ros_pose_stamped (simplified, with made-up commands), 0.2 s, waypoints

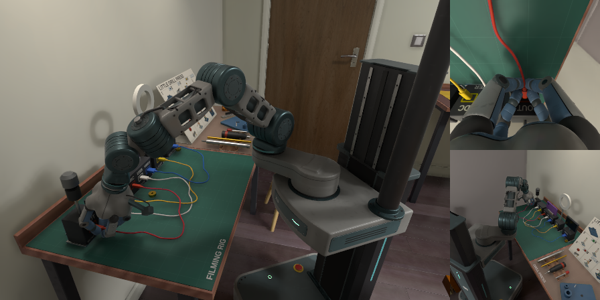R 677 -40 843, 32 -21 -93, 94 23 27, 10, tips 0 -12 157, 10 0 158, 0 17 156, -18 0 157. Base. Camera 552 588 1361, -29 -84 -46, -95 32 0
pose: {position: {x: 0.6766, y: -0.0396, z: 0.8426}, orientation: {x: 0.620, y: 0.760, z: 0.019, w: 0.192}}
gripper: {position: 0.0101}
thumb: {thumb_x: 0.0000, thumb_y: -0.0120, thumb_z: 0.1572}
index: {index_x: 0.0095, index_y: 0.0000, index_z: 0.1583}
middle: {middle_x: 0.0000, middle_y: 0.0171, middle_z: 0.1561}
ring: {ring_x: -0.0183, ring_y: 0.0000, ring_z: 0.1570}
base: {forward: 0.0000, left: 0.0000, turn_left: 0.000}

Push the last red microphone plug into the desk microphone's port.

pose: {position: {x: 0.6773, y: -0.0397, z: 0.8428}, orientation: {x: 0.620, y: 0.761, z: 0.020, w: 0.192}}
gripper: {position: 0.0000}
thumb: {thumb_x: 0.0000, thumb_y: 0.0174, thumb_z: 0.1362}
index: {index_x: -0.0320, index_y: 0.0000, index_z: 0.1207}
middle: {middle_x: 0.0000, middle_y: -0.0226, middle_z: 0.1252}
ring: {ring_x: 0.0230, ring_y: 0.0000, ring_z: 0.1245}
base: {forward: 0.0001, left: 0.0000, turn_left: 0.000}
